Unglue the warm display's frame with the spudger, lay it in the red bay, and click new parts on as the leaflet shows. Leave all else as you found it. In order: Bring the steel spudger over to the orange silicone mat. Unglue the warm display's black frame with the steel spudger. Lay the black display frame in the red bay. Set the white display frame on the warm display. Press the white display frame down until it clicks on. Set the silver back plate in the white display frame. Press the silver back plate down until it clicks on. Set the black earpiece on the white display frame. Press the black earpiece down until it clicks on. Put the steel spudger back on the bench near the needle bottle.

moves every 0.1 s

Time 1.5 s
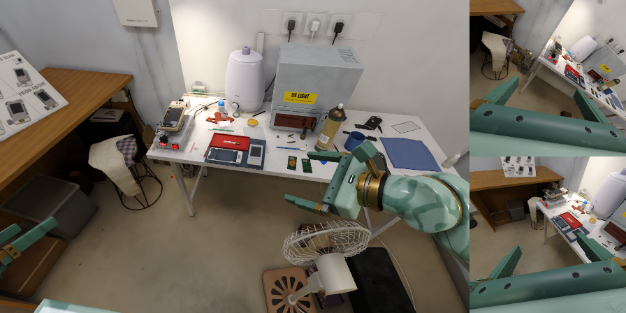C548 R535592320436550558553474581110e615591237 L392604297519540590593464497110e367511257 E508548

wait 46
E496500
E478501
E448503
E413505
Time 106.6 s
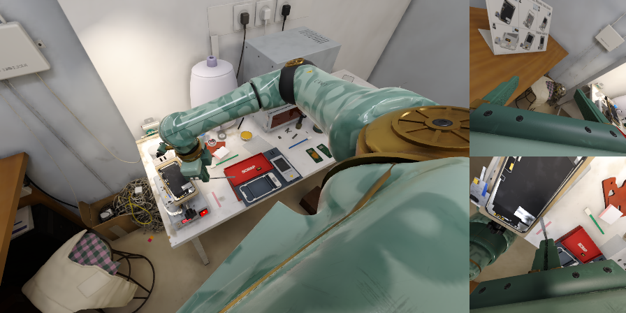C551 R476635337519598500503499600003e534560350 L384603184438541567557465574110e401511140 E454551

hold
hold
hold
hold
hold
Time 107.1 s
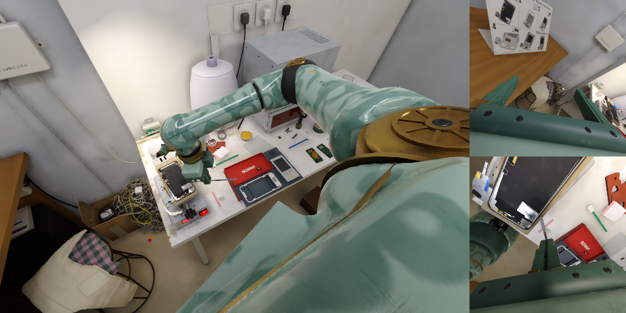C551 R477635336519598500504499600003e534560350 L384603184438541567557465574110e401511140 E454551

hold
hold
hold
hold
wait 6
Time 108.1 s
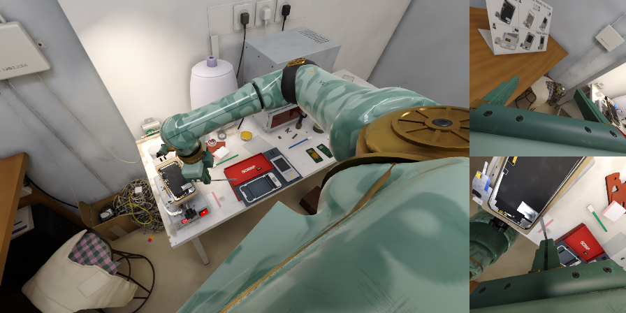C551 R477635336519598500504499600003e534560350 L384603184438541567557465574110e401511140 E454551

hold
hold
hold
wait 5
R501499499
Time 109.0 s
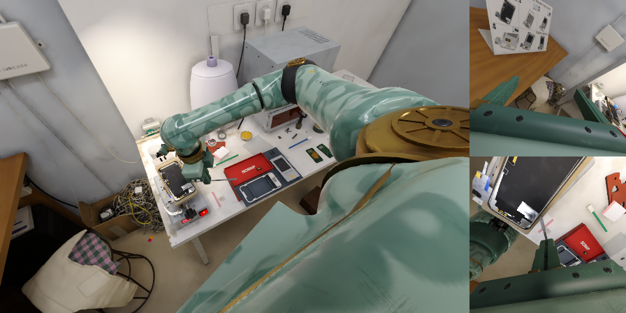C551 R477635336519598500504499600003e534560350 L384603184438541567557465574110e401511140 E454551

R504498501
R504493501
R504490499500502500500
R508490490500508500500
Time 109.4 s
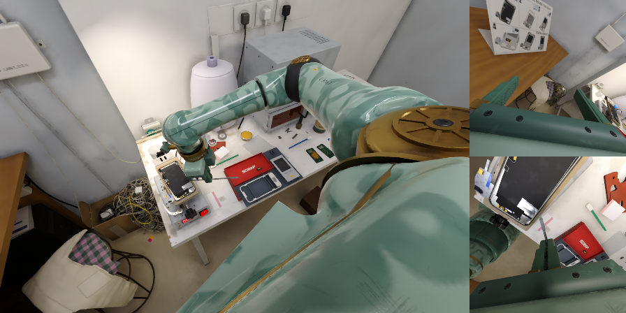C551 R478632336518598500504500600003e536558351 L384603184438540567557464574110e401511141 E454551

R512493480500514500500
R509496478500520500500
R504499480500525500500
R498500480500529500500
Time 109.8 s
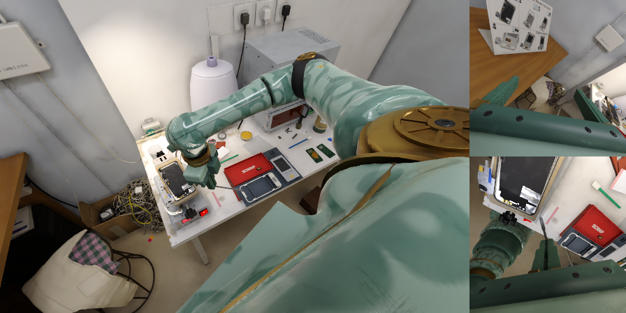C551 R482631328517598495531500595003e539557352 L384603184438540567557464574110e401511141 E454551

R495500478500531500500
R492500478500534500500
R488500478500536501500
R483500480500537501500e489498500
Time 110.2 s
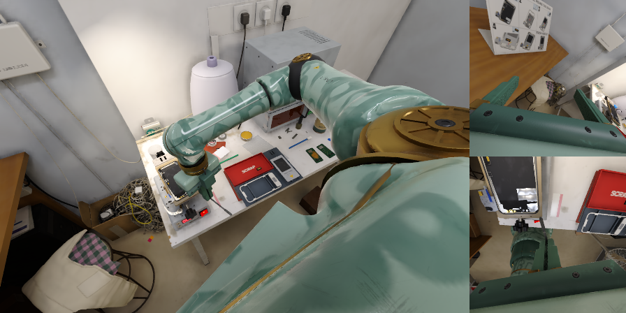C551 R478631319512598488572500570003e537558351 L384603184438541567557464574110e401511141 E454551

R479500482501538501500e484499499
R473500482503537501500
R468502481505536501500
R463503480507535502500
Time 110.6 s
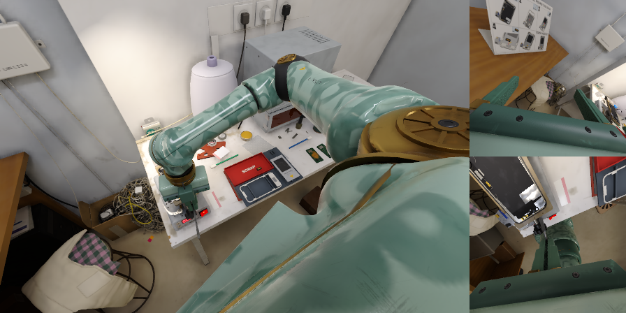C551 R469631312505599486595499530003e527558350 L384603184438541567557465574110e401510141 E454551

R461503481507535501500
R463502487505537501500
R468501496503541500500
R471500505502544500500
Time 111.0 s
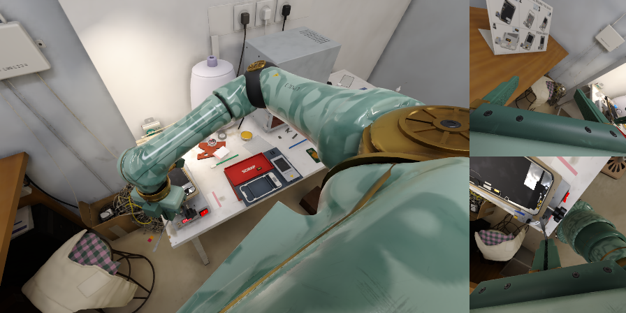C551 R452632306499600494595499470003e513559346 L384603184438541567557464574110e401510141 E454551

R471499511501544500500
R474499517500544501500
R477500522500543501500
R479500529501539500500
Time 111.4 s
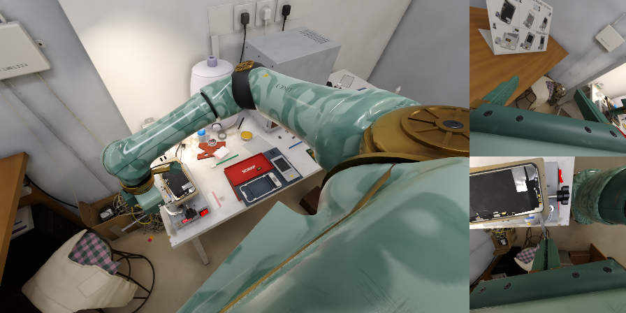C551 R441632312495600496559500419003e507557344 L384603184438541567557464574110e401510141 E454551

R477499535501535500500
R472498544500528503500
R468498551499522506500
R467497554499519508500
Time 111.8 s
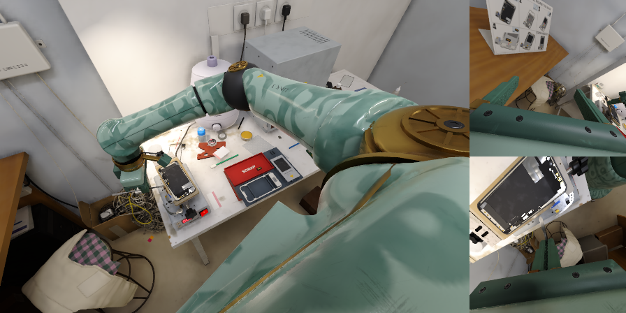C551 R430632330491600498520499402003e504557342 L384603184438541567557464574110e401510141 E454551

R470497551500519508500
R479497540501523506500
R489498528502527503500
R497498523502528503500
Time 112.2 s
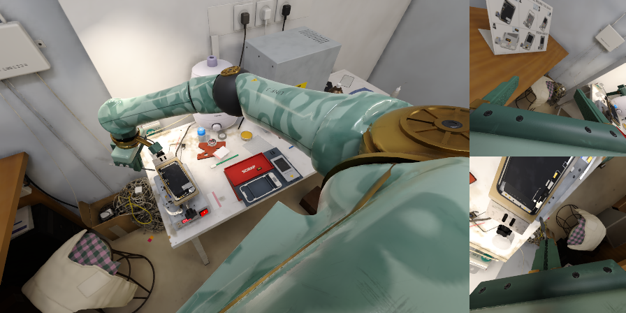C551 R421631346484599501491499400003e500558339 L384603184438541567557464574110e401510141 E454551

R501498521502528503500e502494503
R504498519502526503500e504493504
R505499516502523503500
R505503509501514502500
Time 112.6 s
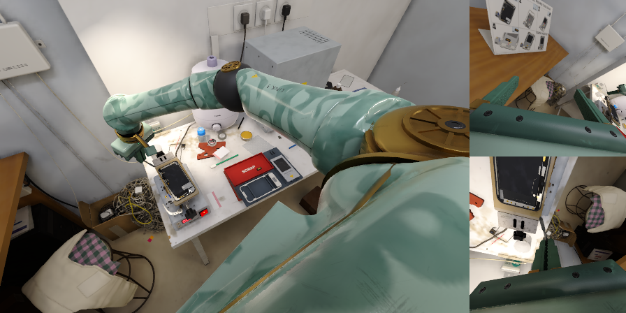C551 R422630355482598511451500413003e501556340 L384603184438541567557464574110e401510141 E454551

R504508503
R502509500
R501507500
R501504500
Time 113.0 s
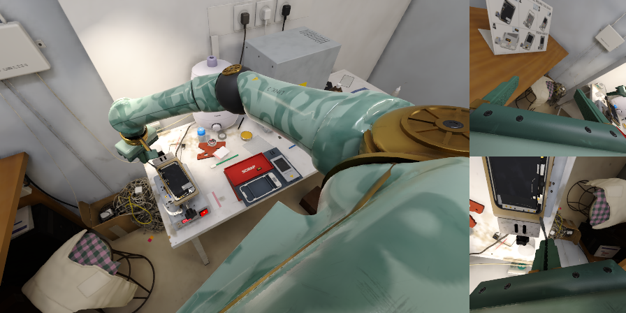C551 R423634356482598512447500415003e501558340 L384603184438541567557464574110e401510141 E454551

R501502499
R503500499
R504500499500502500500
R507499504501510501500
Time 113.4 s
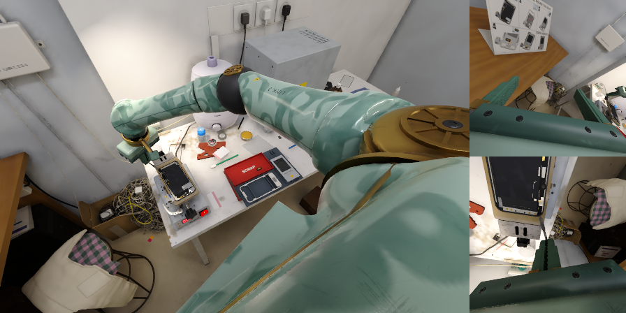C551 R423634356482598512446500416003e502558341 L384603184438541567557464574110e401510141 E454551

R509499508501518502500
R510498510502522502500
R511499510502522502500
R512499509502522501500
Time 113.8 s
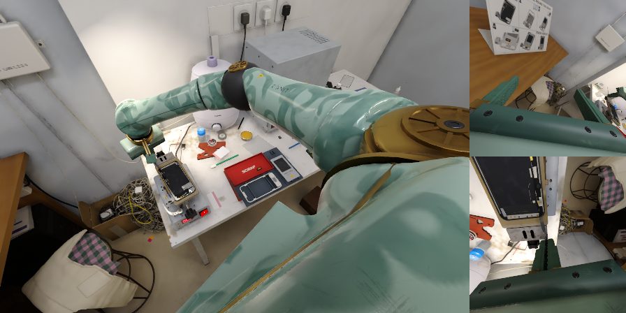C551 R427634359483597519424500435003e505557342 L384603184438541567557464574110e401510141 E454551

R513500508501522500500
R513500507500519499500e500494502
R511500506500514499500
R508500504500508499500
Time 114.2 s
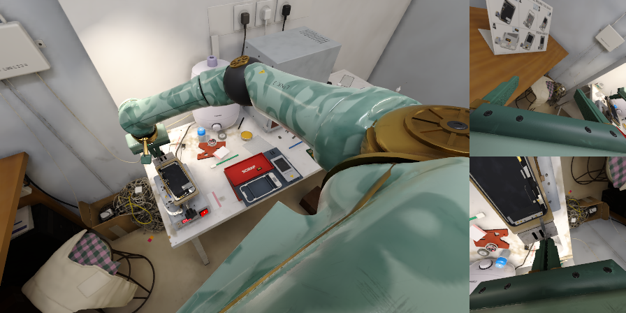C551 R432633363489597524409500458003e506555343 L384603184438541567557464574110e401510141 E454551

R504500501
hold
hold
hold
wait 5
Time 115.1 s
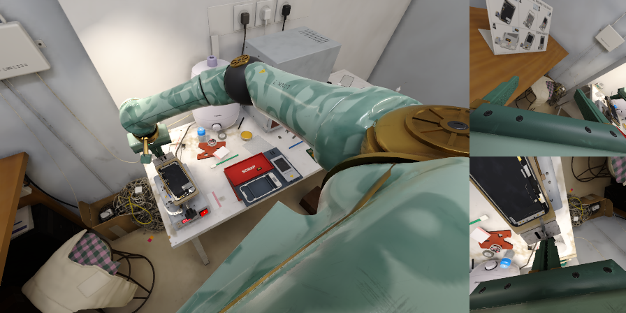C551 R433633363490597524408500460003e506555343 L384603184438541567557464574110e401510141 E454551

hold
R498500496500496500500
R494500494500493500500
R492500492499489500500
R491500492499486500500
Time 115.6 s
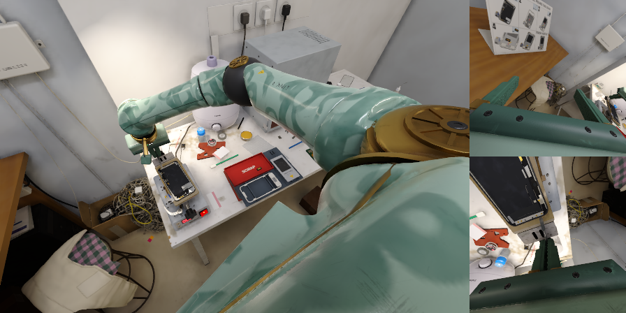C551 R431633362488596523412501453003e505555343 L384603184438541567557465574110e401510141 E454551

R491500492499484500500
R492500492499483500500
R492500491499483500500
R492500491498483499500
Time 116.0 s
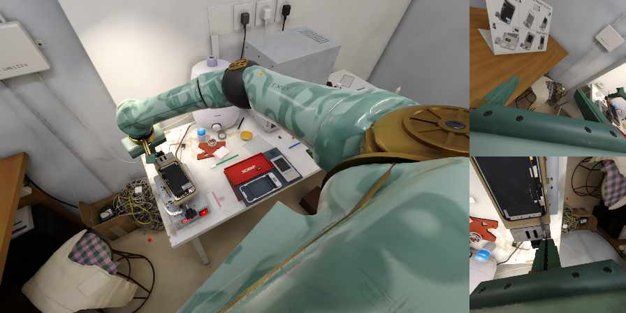C551 R427634359484597520425501434003e505556342 L384603184438541567557464574110e401510141 E454551

R493501491498483499500
R495501492498486499500
R499500497499498500500
R504499502500510501500
